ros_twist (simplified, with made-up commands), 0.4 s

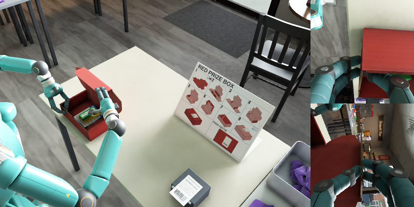R 514 -98 1037, 34 94 -2, 6 0 100, 0, tips 0 -8 145, 12 7 147, -12 5 146. L 403 82 858, 1 -56 -83, 100 2 0, 0, tips 0 6 145, 12 -8 146, -12 -8 146. Base. Camera 37 -922 1913, 50 49 -72, 71 -70 2

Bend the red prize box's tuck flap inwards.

right_twist: {linear: {x: 0.001, y: -0.002, z: 0.004}, angular: {x: 0.00, y: 0.06, z: 0.01}}
right_gripper: {position: 0.000}
right_thumb: {thumb_x: 0.000, thumb_y: -0.028, thumb_z: 0.020}
right_index: {index_x: 0.000, index_y: 0.029, index_z: 0.017}
right_middle: {middle_x: 0.000, middle_y: 0.021, middle_z: 0.011}
left_twist: {linear: {x: 0.000, y: 0.000, z: 0.001}, angular: {x: 0.00, y: 0.00, z: 0.00}}
left_gripper: {position: 0.000}
left_thumb: {thumb_x: 0.000, thumb_y: 0.030, thumb_z: 0.021}
left_index: {index_x: 0.000, index_y: -0.025, index_z: 0.016}
left_middle: {middle_x: 0.000, middle_y: -0.025, middle_z: 0.016}
cmd_vel: {linear: {x: 0.000, y: 0.000}, angular: {z: 0.000}}
